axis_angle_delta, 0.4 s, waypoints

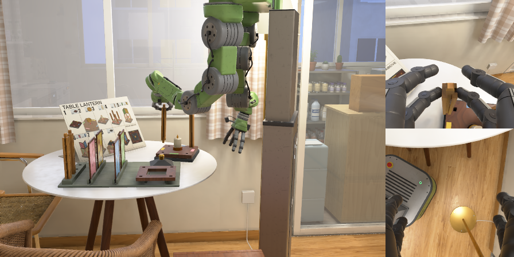R 158 -364 767, 30 18 -94, 52 -86 0, 126, tips 18 -74 147, 18 74 147, -18 74 147, -18 -74 147. L 492 -270 978, 17 -80 -57, -98 -20 -1, 31, tips 18 24 147, 18 -23 147, -18 -17 146, -18 16 147. Base. Camera -265 1619 1295, 30 -93 -21, -95 -30 0

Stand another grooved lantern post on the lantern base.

right position: 0.0 0.1 0.1; rotation: -0.71 0.11 -0.69 0.1; middle: 0.0 0.0 0.0; ring: 0.0 0.0 0.0
left position: -2.0 -1.2 -0.8; rotation: -0.02 0.14 -0.99 4.8; gripper: 3.0; thumb: 0.0 0.0 0.0; index: 0.0 0.0 0.0; middle: 0.0 0.7 -0.2; ring: 0.0 -0.6 -0.2
base: 0.0 0.0 0.0
